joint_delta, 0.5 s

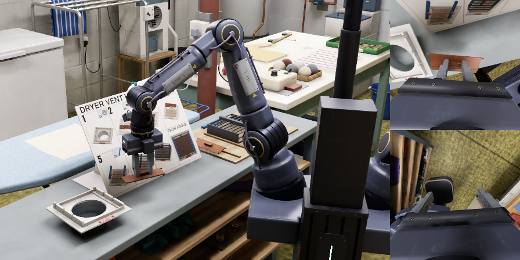R joints -2 10 -1 82 -20 88 2, 431 -305 1115, 0 0 -100, 0 -100 0, 110. L joints 57 6 -68 102 19 61 -92, -98 547 966, 1 0 -100, 64 -77 1, 31. Torso joints 485. Base. Camera -1488 173 1690, 91 15 -38, 17 -99 2

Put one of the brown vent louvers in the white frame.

R500500500500500500500500 L887771588199762692420469 B500500500
